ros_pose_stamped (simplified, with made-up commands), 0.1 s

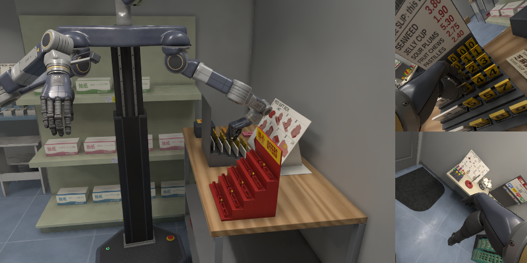R 532 -191 415, 0 0 -100, 100 0 0, 96, tips 15 -12 123, 21 106 124, 4 106 125, -13 107 122, -28 104 102. L -7 518 84, -3 -23 -97, 11 97 -23, 1, tips 15 -39 124, 24 -55 125, 6 -55 125, -9 -40 63, -21 -39 56. Base. Camera 1415 -47 700, -91 24 -35, 25 97 1
right_pose: {position: {x: 0.5319, y: -0.1911, z: 0.4147}, orientation: {x: -0.707, y: -0.707, z: 0.001, w: 0.001}}
right_gripper: {position: 0.0960}
right_thumb: {thumb_x: 0.0149, thumb_y: -0.0120, thumb_z: 0.1231}
right_index: {index_x: 0.0211, index_y: 0.1056, index_z: 0.1242}
right_middle: {middle_x: 0.0039, middle_y: 0.1063, middle_z: 0.1253}
right_ring: {ring_x: -0.0126, ring_y: 0.1067, ring_z: 0.1216}
right_little: {little_x: -0.0281, little_y: 0.1044, little_z: 0.1022}
left_pose: {position: {x: -0.0068, y: 0.5176, z: 0.0844}, orientation: {x: -0.057, y: -0.992, z: 0.114, w: 0.006}}
left_gripper: {position: 0.0008}
left_thumb: {thumb_x: 0.0151, thumb_y: -0.0391, thumb_z: 0.1241}
left_index: {index_x: 0.0240, index_y: -0.0549, index_z: 0.1253}
left_middle: {middle_x: 0.0065, middle_y: -0.0549, middle_z: 0.1253}
left_ring: {ring_x: -0.0095, ring_y: -0.0403, ring_z: 0.0628}
left_little: {little_x: -0.0208, little_y: -0.0393, little_z: 0.0565}
base: {forward: 0.0000, left: 0.0000, turn_left: 0.000}

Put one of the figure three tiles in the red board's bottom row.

right_pose: {position: {x: 0.5319, y: -0.1913, z: 0.4148}, orientation: {x: -0.707, y: -0.707, z: 0.000, w: 0.001}}
left_pose: {position: {x: -0.0063, y: 0.5175, z: 0.0939}, orientation: {x: -0.061, y: -0.992, z: 0.114, w: 0.007}}
left_gripper: {position: 0.0000}
left_thumb: {thumb_x: 0.0159, thumb_y: -0.0500, thumb_z: 0.1206}
left_index: {index_x: 0.0230, index_y: -0.0505, index_z: 0.1238}
left_middle: {middle_x: 0.0060, middle_y: -0.0494, middle_z: 0.1225}
left_ring: {ring_x: -0.0095, ring_y: -0.0403, ring_z: 0.0605}
left_little: {little_x: -0.0208, little_y: -0.0393, little_z: 0.0545}
base: {forward: 0.0000, left: 0.0001, turn_left: 0.000}
